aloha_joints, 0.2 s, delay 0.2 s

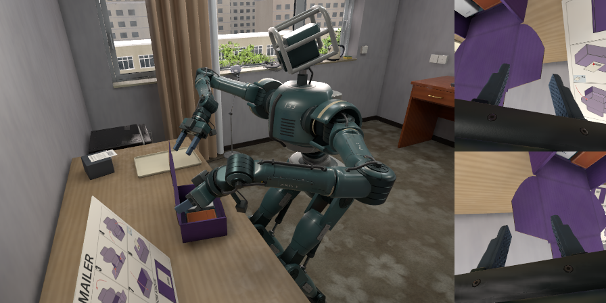R joints 112 45 -108 125 55 -51 68, 499 -76 995, 68 37 -63, -48 88 -1, 57. L joints 86 63 -78 90 112 -54 -32, 580 252 994, 46 -61 -65, 80 60 1, 56. Torso joints 317. Base. Camera 719 863 1437, -35 -83 -43, -91 41 -4
[1.496, 1.092, -1.354, 1.571, 1.955, -0.947, -0.567, 0.51, 1.959, 0.790, -1.881, 2.180, 0.953, -0.899, 1.194, 0.51, 0.317, 0.000, 0.000, 0.000]

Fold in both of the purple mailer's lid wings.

[1.480, 1.058, -1.361, 1.549, 1.941, -0.926, -0.565, 0.51, 1.922, 0.766, -1.886, 2.139, 0.920, -0.886, 1.202, 0.51, 0.317, 0.000, 0.000, 0.000]
